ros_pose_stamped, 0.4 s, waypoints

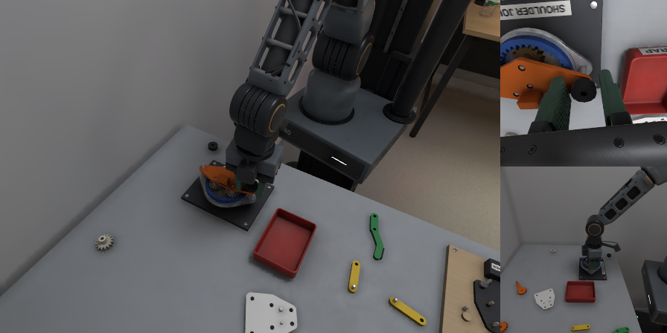R 438 42 80, 0 0 -100, -34 94 0, 34. Base. Camera 758 279 566, -54 -41 -74, -65 76 5
pose: {position: {x: 0.4381, y: 0.0424, z: 0.0799}, orientation: {x: -0.172, y: 0.985, z: 0.001, w: 0.001}}
gripper: {position: 0.0344}
base: {forward: 0.0000, left: 0.0000, turn_left: 0.000}

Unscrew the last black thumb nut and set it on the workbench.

pose: {position: {x: 0.4382, y: 0.0426, z: 0.0798}, orientation: {x: -0.177, y: 0.984, z: 0.001, w: 0.001}}
gripper: {position: 0.0194}
base: {forward: 0.0002, left: 0.0000, turn_left: 0.000}
